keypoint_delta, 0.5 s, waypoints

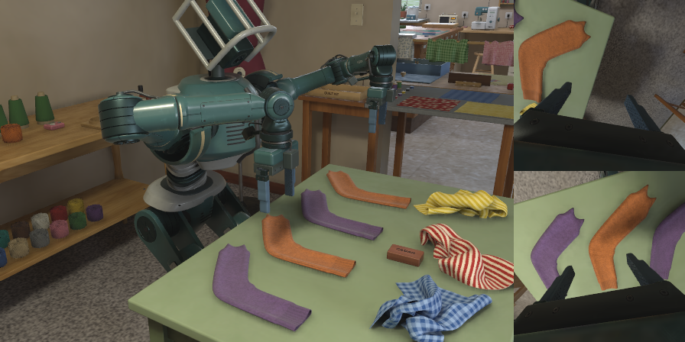R 39 434 982, 2 100 -2, 54 0 84, 95. L 365 408 1472, 0 100 1, 48 0 88, 97. Base. Camera 1362, -1 35 94, 100 2 0

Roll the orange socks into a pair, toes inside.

R587505547501501512490500495 L477522491485499497514499503 B500500500
